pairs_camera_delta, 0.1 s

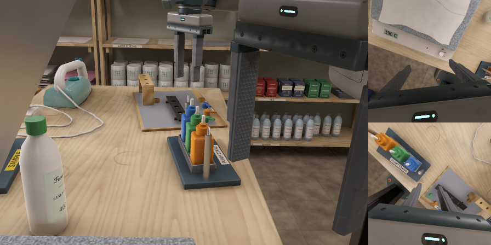R 9 -132 993, -3 93 36, -68 -28 68, 54. L 96 52 339, -3 93 36, -51 -33 80, 128. Base. Camera 1278, 3 -93 -36

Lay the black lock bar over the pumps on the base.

R: position x=-12 y=-19 z=+74 rotation rx=+0.7 ry=-21.9 rz=-8.6 grip=+5 | L: position x=+0 y=+0 z=+0 | base forward=+0 left=+0 turn_left=+0.0
